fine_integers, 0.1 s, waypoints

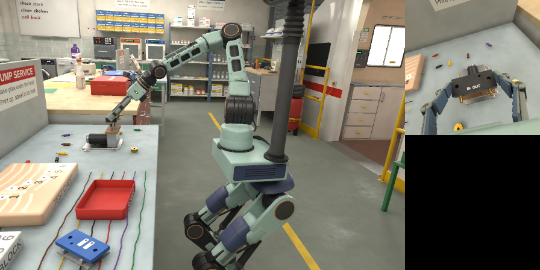R 520 -258 145, 70 -6 -72, -8 -100 1, 107. Base. Camera 397 1007 455, -21 -93 -31, -98 21 5
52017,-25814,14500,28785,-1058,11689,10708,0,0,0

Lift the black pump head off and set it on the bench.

49929,-27292,15521,28814,-1097,11697,10031,-52,1,0
